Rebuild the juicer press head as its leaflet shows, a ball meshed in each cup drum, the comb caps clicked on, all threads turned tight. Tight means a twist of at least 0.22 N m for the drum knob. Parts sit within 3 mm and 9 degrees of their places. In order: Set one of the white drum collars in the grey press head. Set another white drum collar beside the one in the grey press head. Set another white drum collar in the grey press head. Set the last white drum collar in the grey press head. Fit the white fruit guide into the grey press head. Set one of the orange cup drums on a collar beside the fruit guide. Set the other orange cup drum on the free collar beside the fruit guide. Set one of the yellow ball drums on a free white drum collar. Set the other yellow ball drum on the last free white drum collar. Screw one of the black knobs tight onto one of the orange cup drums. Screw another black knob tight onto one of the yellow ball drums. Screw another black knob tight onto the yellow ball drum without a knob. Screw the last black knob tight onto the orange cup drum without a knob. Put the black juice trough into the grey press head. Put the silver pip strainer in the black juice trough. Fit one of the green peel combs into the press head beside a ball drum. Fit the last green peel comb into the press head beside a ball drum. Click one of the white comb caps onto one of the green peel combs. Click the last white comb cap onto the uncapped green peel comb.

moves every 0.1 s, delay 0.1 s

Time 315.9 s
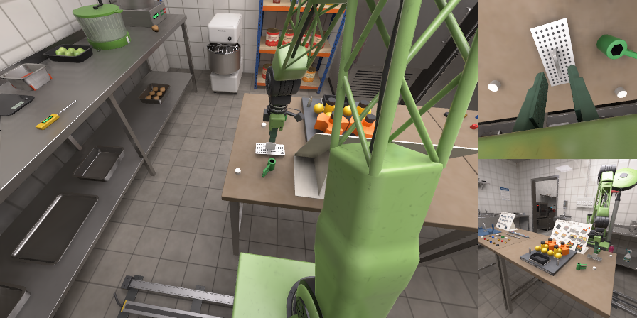C550 R534643397500600500491500400030e543481336

R500521500
R500517499
R500515500
R500509500
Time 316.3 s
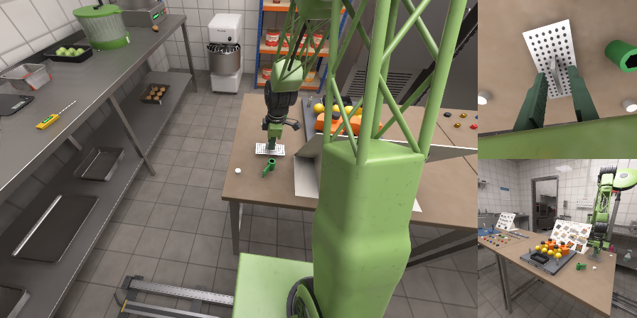C550 R534652397500600500491500400030e541486345

hold
hold
hold
R500500500500500500470
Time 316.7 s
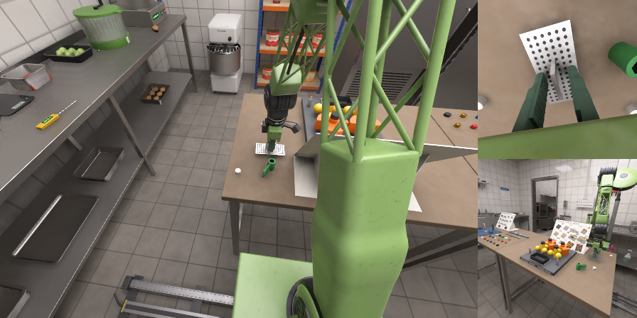C550 R534655397500600500491500400030e541487347

hold
hold
hold
hold
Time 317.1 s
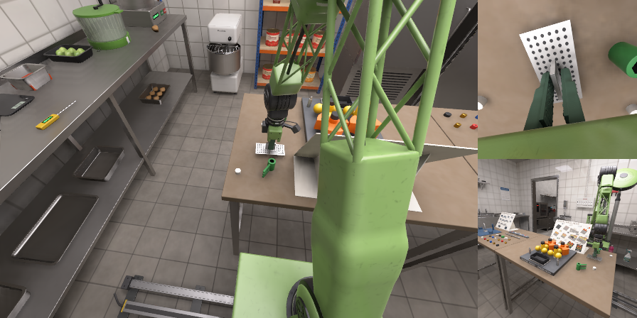C550 R534655397500600500491500400006e541487347

hold
R500498500
R500492500
R501484501
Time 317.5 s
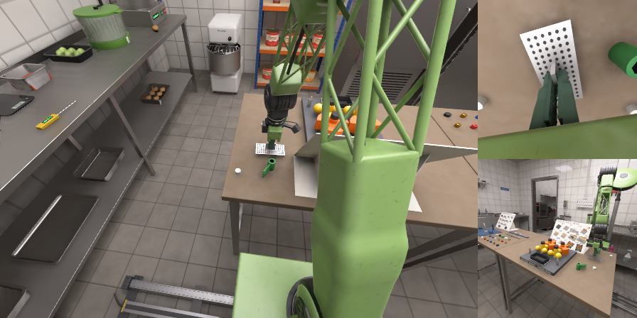C550 R534654397500600500491500400005e541487347

R506474505
R513466510
R522464517500501500500
R529467524
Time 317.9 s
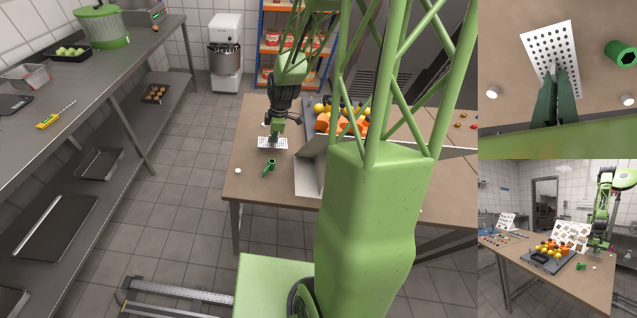C550 R537644399500600500491500400005e544482339

R534472528
R536476529
R538479531
R539481532
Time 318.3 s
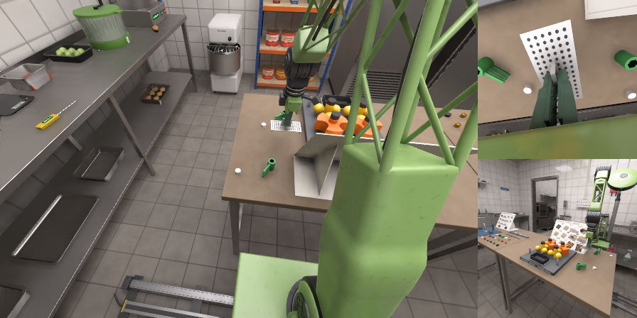C550 R550631410499600500491500400005e552480335

R539483532501501499500
R539486532
R540487532500501500500
R540488532500501500500
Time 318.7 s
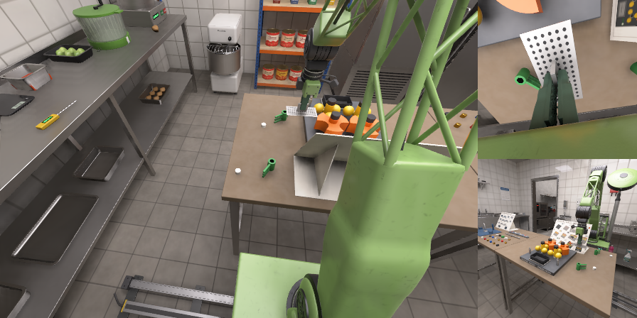C550 R567624424500600500490500401005e560482339

R540490532
R541492533
R541494533
R541496533500501500500
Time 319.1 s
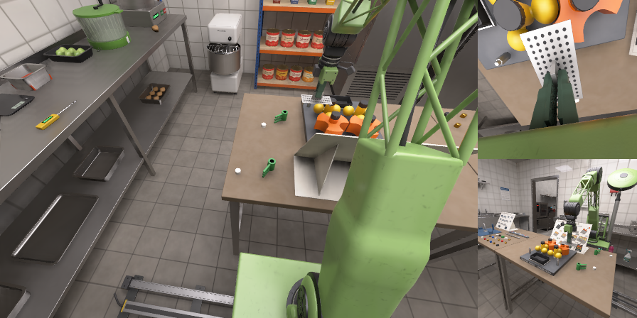C550 R585619438500600500489500401005e569487346

R541498533
R541501534501501499500
R541504533
R541507533
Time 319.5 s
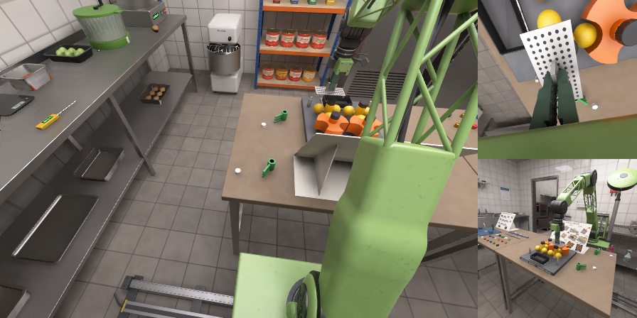C550 R602619452500600500488500401005e578495356

R539514532500501500500
R536521530
R528527523
R520530516
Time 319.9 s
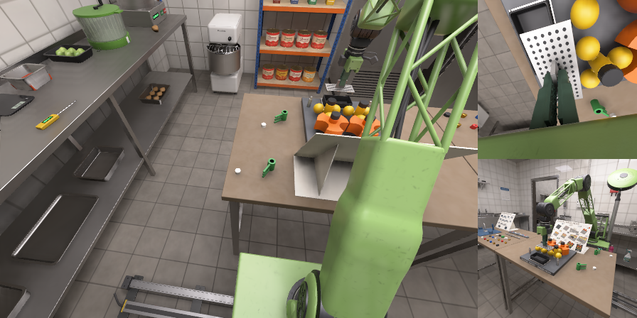C550 R619624465500600499487499401005e588506368

R511526508
R504518503
R500508501
hold
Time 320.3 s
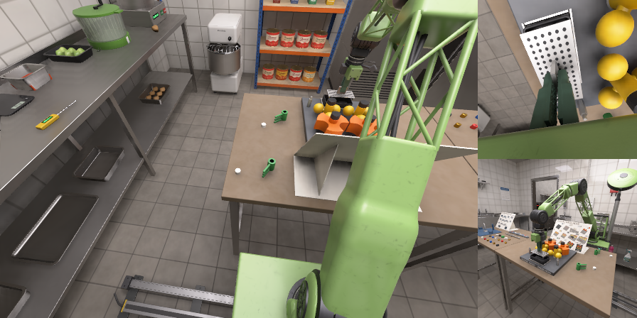C550 R625635470500600500487500401005e593514375

R500500500
hold
R500501499
R500505499
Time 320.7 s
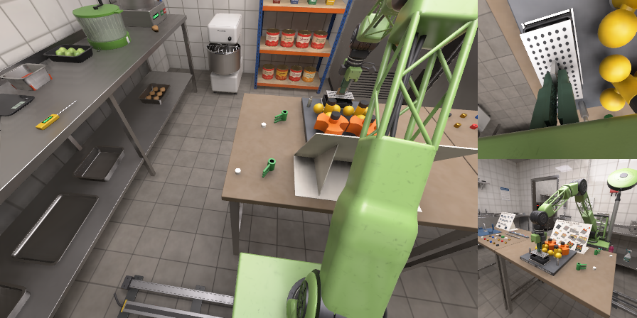C550 R625636470500600500487500401005e593514375

R500509500
R500512501
R500511500
R500510500
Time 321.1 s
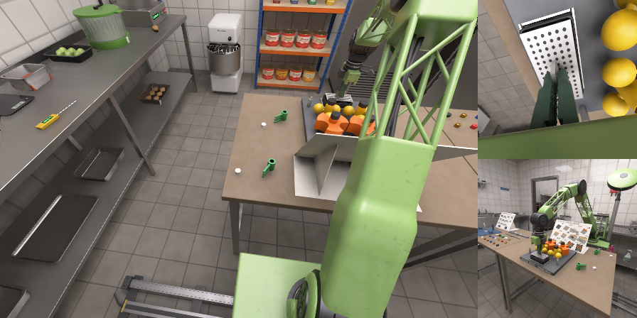C550 R625640470500600500487500401005e593515377

R500509500
R500510500
R500510500
R500510500
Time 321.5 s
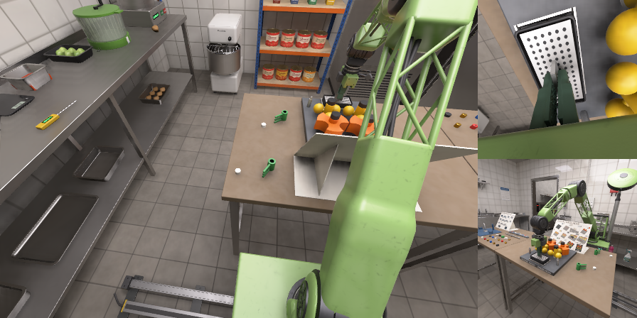C550 R625644470500600500487500401005e594517378

R500508500
R500505500
hold
hold
R500501500500500500520
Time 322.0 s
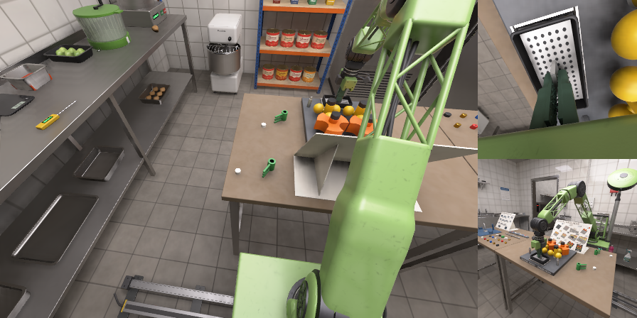C550 R625647470500600500487500401005e594518380

hold
hold
hold
R500495500
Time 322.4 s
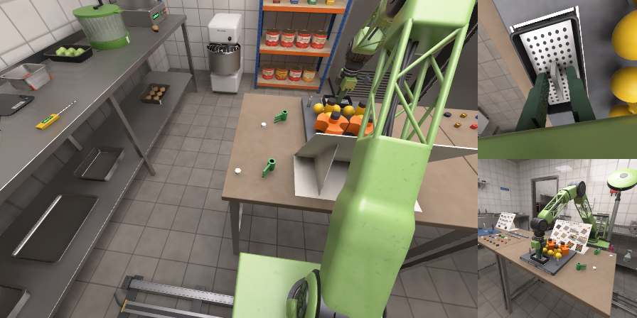C550 R625647470500600500487500401026e594518380

R500487500
R498476498
R495467495500498500500
R486464486500493500500
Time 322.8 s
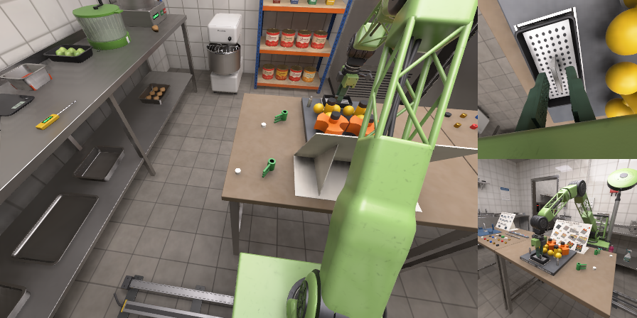C550 R625642470500600500487500401026e593516377

R475469474500488500500
R466476465500484500500
R464481462500482500500
R463484461500481500500
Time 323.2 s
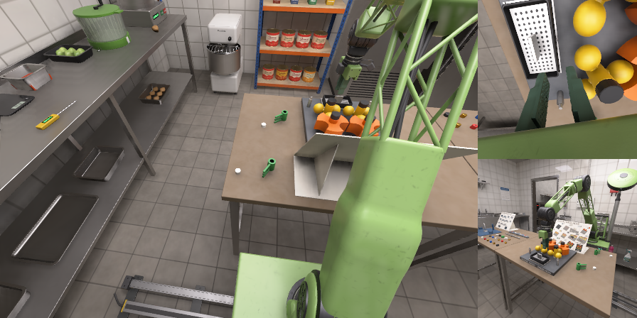C550 R615628460500600501503501400026e586504366

R462486461499481500500
R462487460499482501500
R462488461499482501500
R462488460500481500500
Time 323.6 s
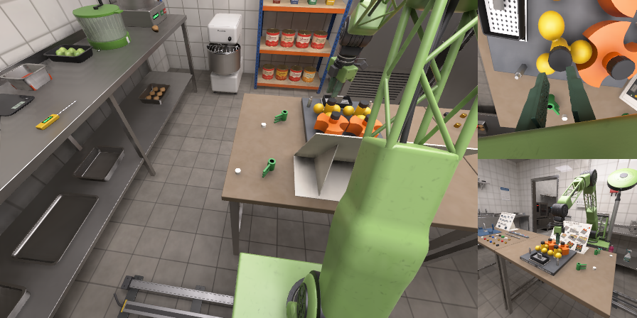C550 R601623445500600500527500404026e576492352

R462490461500481500500
R462490460499481500500
R462490460499481500500
R461490460499481501500
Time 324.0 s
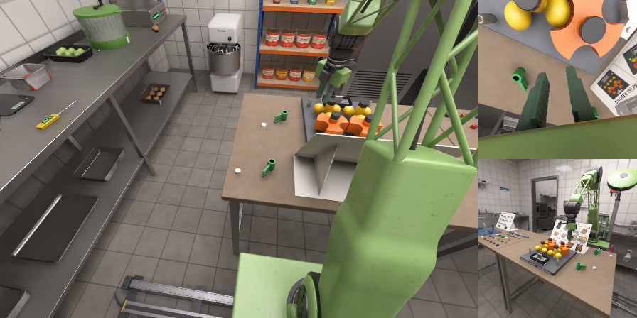C550 R583618426500600501556500417026e567482337

R462491460499482501500
R462492461499482500500
R461492460500481500500
R461492459500481501500
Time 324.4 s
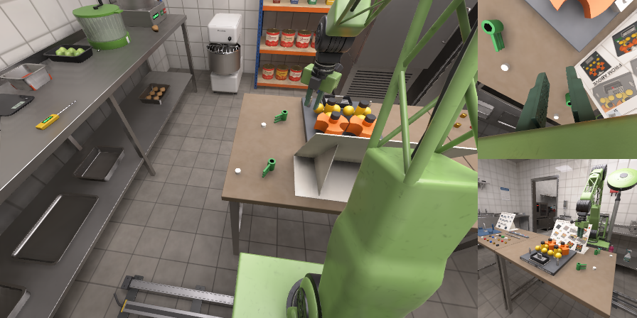C550 R566614409500600500576500435026e559475322

R462493460499481501500
R462493461499481500500
R461493460500481500500
R463494461500482501500
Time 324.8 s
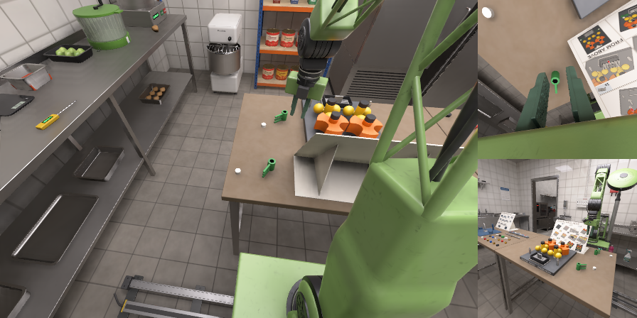C550 R550611392500600500591500460026e552469306

R466496465499483501500
R472498472499486500500
R480499480499491500500
R489500489499495501500
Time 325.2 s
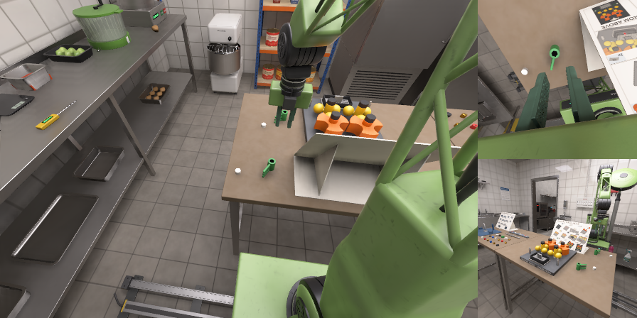C550 R537609378500600500598500481026e548466293

hold
R499500499
R500500500500500500500
hold
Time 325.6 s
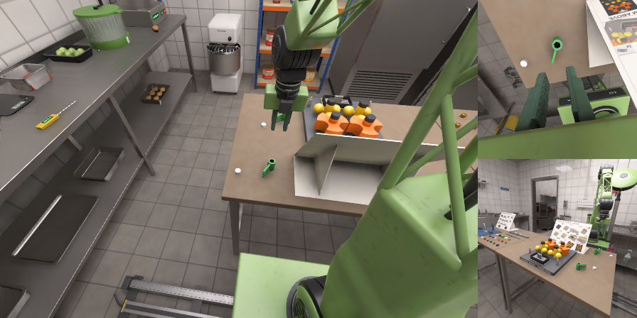C550 R533609374500600500599500488026e547466291

hold
R500507501500500500520
R500516501
R500527501
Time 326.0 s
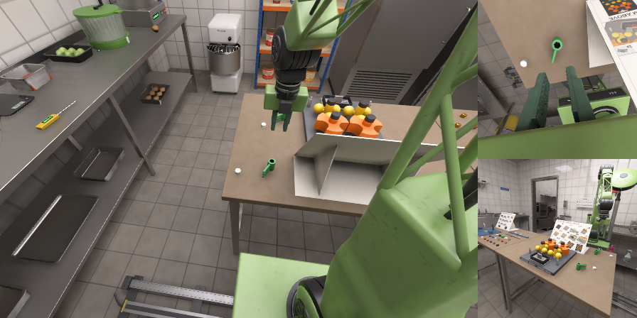C550 R533610374500600500599500488026e547466292

R500535500
R500544500
R500548500
R500549501
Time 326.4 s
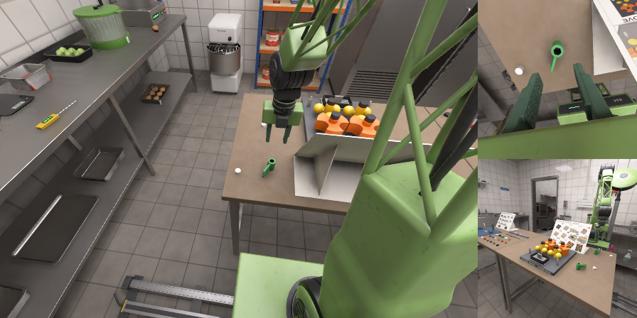C550 R533624374500600500599500488046e545469305

R500546501
R500539500500501500500
R500530500
R500524500
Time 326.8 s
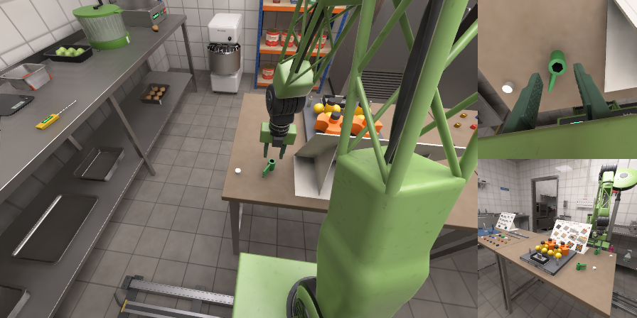C550 R533644374500600499599500487046e541476325

R500520500
R500516499
R500513500
R500508500
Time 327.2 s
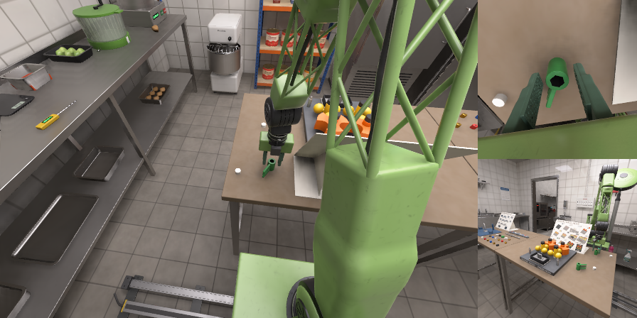C550 R533652374500600500599500487046e540481335

hold
hold
hold
R500500501500500500460
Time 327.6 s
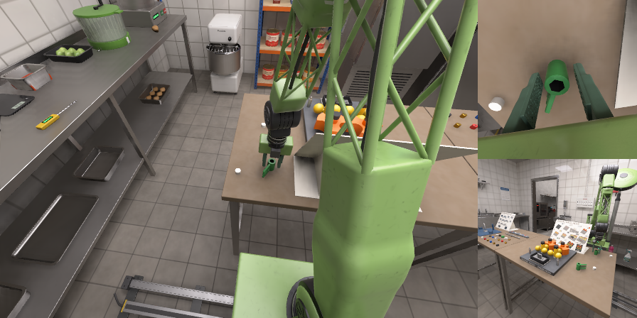C550 R533655374500600500599500487046e539482338

R500500500500500500460
R500500500500500500460
R500500500500500500469
hold
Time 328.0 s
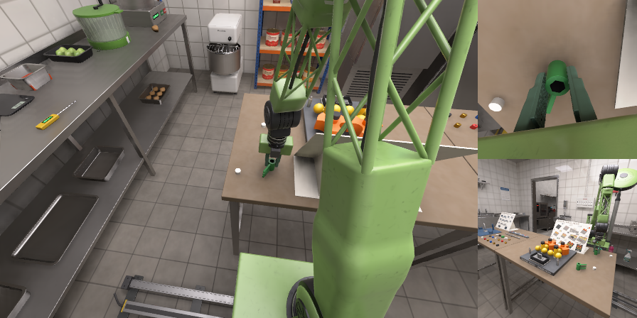C550 R533655374500600500599500487028e539482338

hold
R500498500
R500492500
R500483500
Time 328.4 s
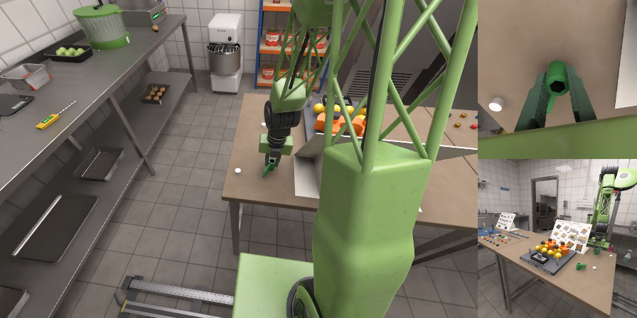C550 R533655374500600500599500487027e539482337

R500471500
R500462500
R500457499
R500456500
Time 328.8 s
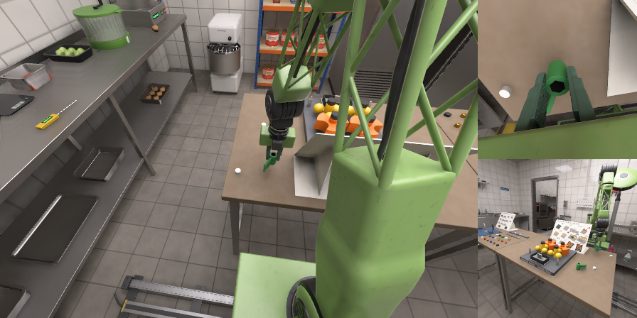C550 R533643374500600500599500487027e542476325

R500456500
R500455500
R500455500
R501457501500499500500
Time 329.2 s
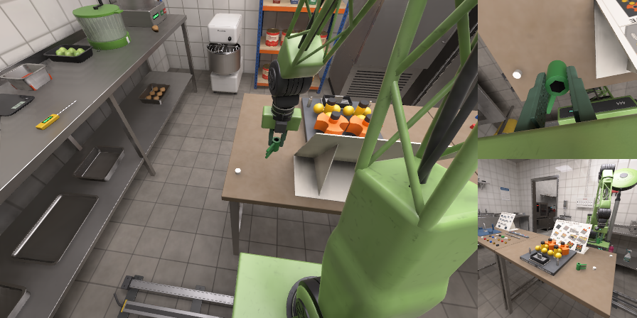C550 R533624374500600500599500487027e545469305

R505462509500494500500
R511470520500488500500
R520485533500480500500
R526498542500473500500
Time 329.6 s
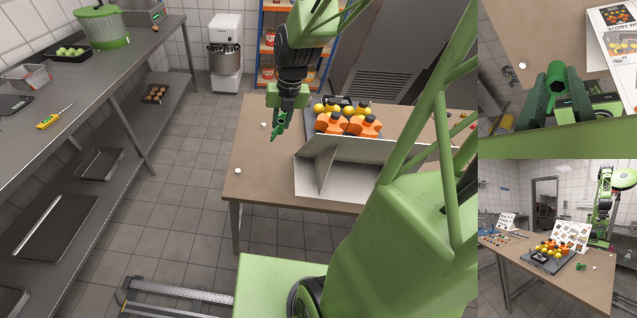C550 R535608378500600500600500496027e548467294

R529507547500470500500
R529508547501470500500
R528509547501471499500
R528510547501471499500
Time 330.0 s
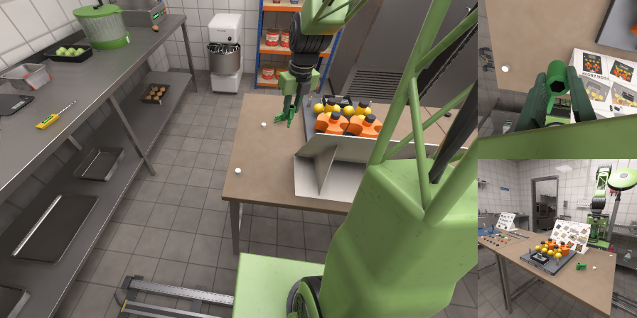C550 R546609397499600499593501537027e551470309

R528512546501470500500
R529512546501470500500
R528513546501471499500
R528513546500471499500
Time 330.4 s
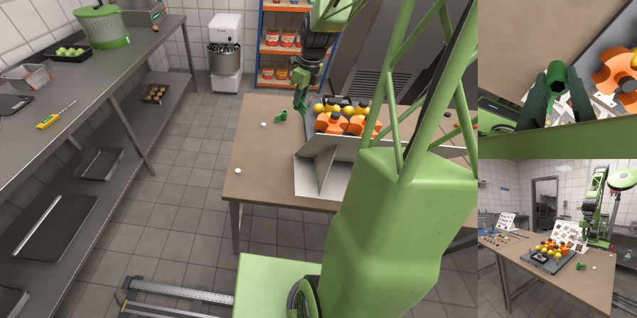C550 R557612414499600500572501569027e556477327

R528513546500470500500
R528514546501471500500
R527514545501471500500
R527514545501471500500
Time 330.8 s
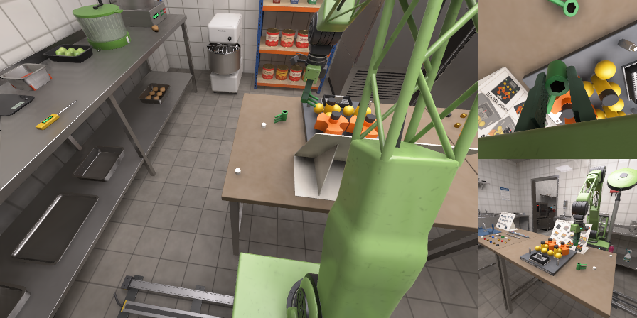C550 R571619436499600499531501595027e562486345

R528516546501471500500
R527516544501472499500
R524516541501474499500
R521515535501477500500
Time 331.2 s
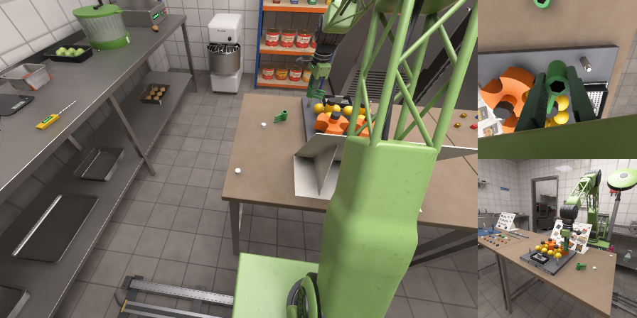C550 R581624453499600499494501600027e568497361

R516513525501483500500
R509510516500490500500
R503505507500495500500
hold
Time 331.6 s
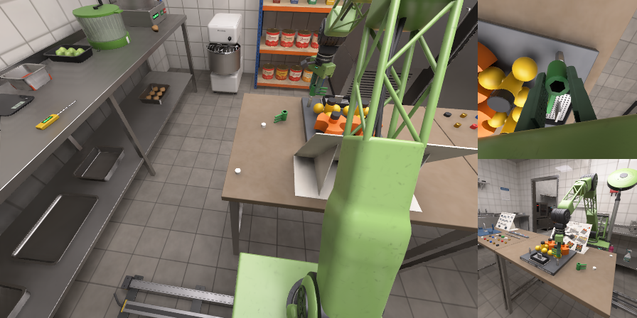C550 R589630467500600500464500593027e573505371

hold
hold
R499506501
R499511501500500499500
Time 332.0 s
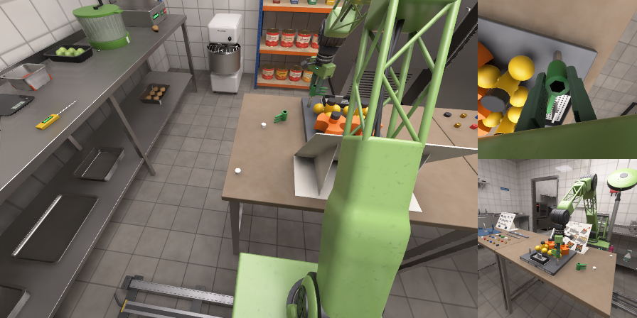C550 R590631467500600500462500593027e573506371

R499514501
R499513500
R500513500
R500513500
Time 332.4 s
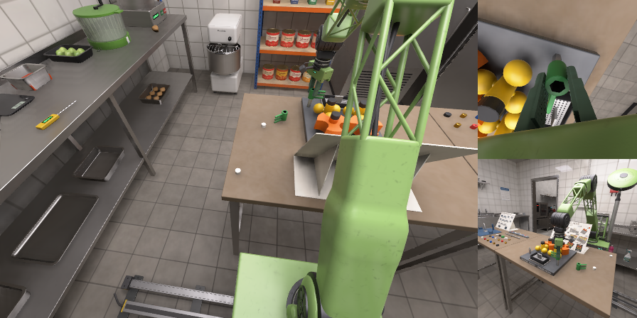C550 R589636468501600500462500593027e573508374

R500514500
R500515500
R500515500
R500513500
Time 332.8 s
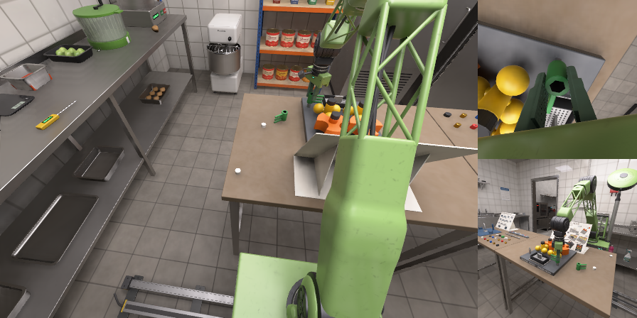C550 R589642467501600500462501593027e573510376

R500513500
R500511500
R500507500
hold
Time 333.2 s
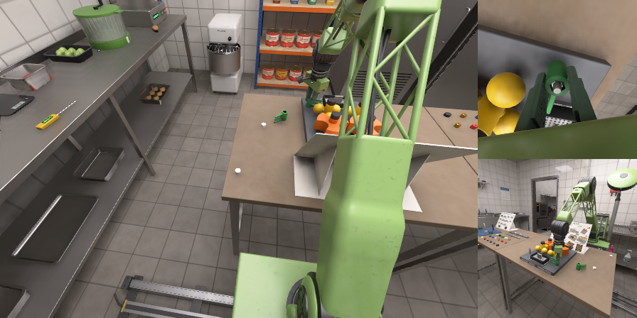C550 R589648467501600500462501593027e574512378

hold
R499501500500500500519
hold
hold
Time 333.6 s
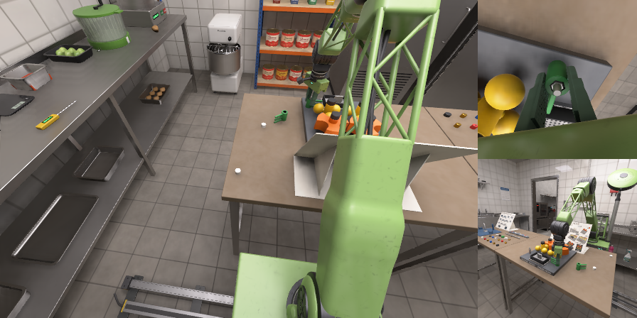C550 R589648467500600500462500593029e574512379

hold
hold
hold
R500495500
R500487500
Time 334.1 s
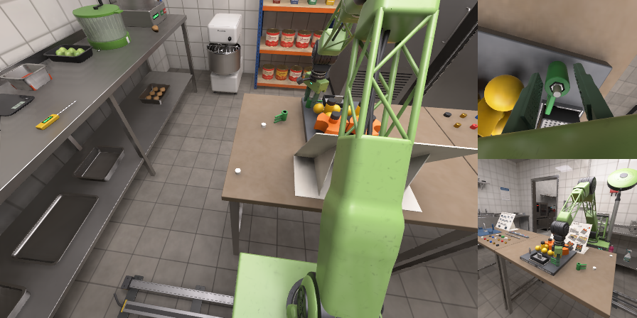C550 R589648467500600500462500593046e574512379

R500476500
R500465500
R489465494500504500500
R470477484500511500500
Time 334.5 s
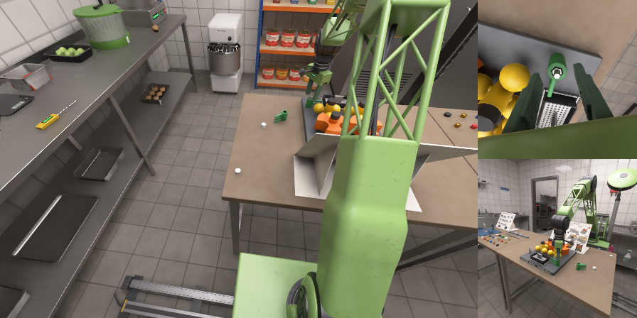C550 R589637467501600500463500593046e573508375

R455494478500515500500
R451505476500516500500
R453512476500516500500
R457514478500515501500
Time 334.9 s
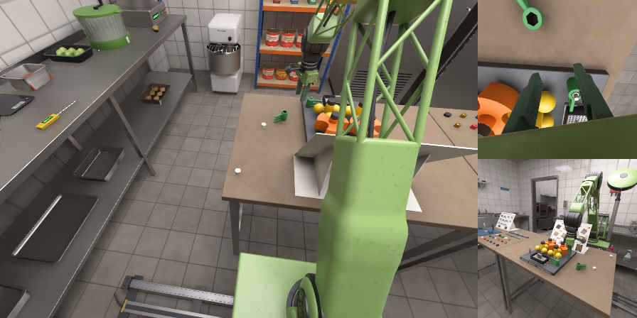C550 R573634459501600500481500598046e564501367

R466512482500512501500
R476509488500508500500
R485505493500505500500
hold
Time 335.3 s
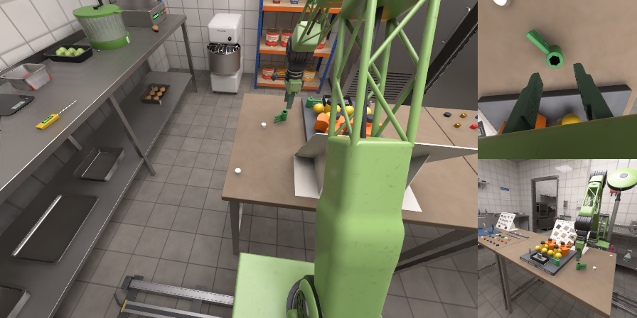C550 R557640451501600500500500600046e556499365

hold
R500501500
hold
R500504500500499500500
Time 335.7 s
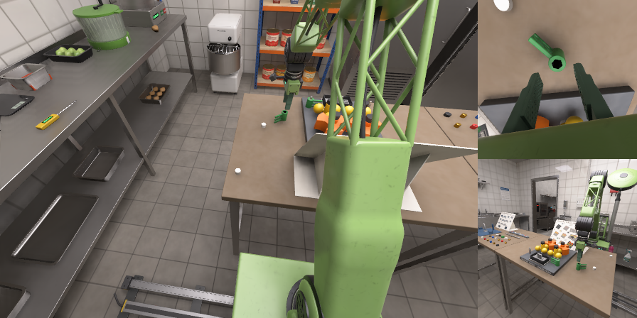C550 R556640451500600500501500600046e555499365

R500510500499498500500
R500517500499497500500
R499521500
R499521500500498501500
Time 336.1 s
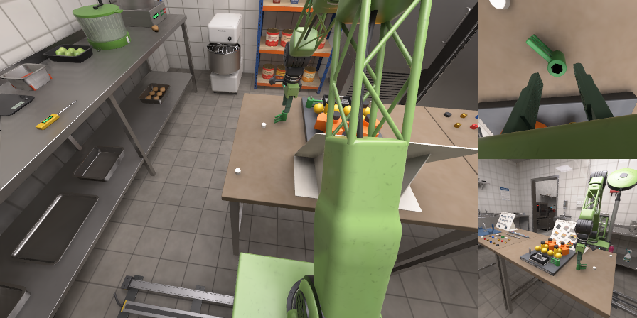C550 R556645451500600500498500600046e555501367

R500520500
R501517500500500500500
R500514500
R500511500
